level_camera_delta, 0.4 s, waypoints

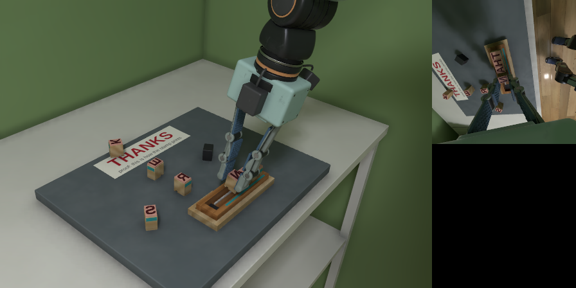R 55 411 562, -23 97 0, 77 18 -62, 23. Camera 493, 3 54 84, 100 -6 0

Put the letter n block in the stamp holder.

R500506502493500490477
